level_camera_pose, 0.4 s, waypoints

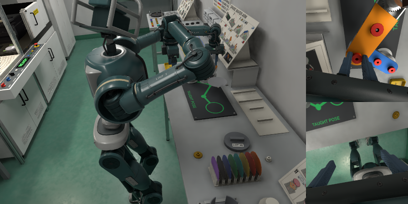R 47 514 943, 0 100 0, 8 0 -100, 110. L 315 678 1263, 0 100 -1, -98 0 20, 24. Base. Camera 837, -5 60 80, 100 9 0
R512628486500600500508500400110 L579670566500600499402500520024 B500500500

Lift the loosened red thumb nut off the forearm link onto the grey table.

L579669566500600499424500435010
